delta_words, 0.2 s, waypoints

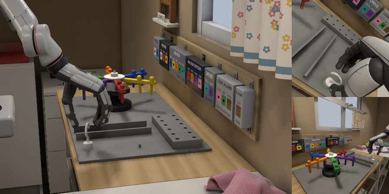R -184 484 1402, -1 100 0, 95 1 30, 44, tips 21 34 177, 30 99 178, 6 99 178, -17 100 173, -39 102 155. Base. Camera 583, 0 28 96, 100 0 0

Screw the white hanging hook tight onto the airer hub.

R down 22 tipaway 0 close 1t500499500l500500500
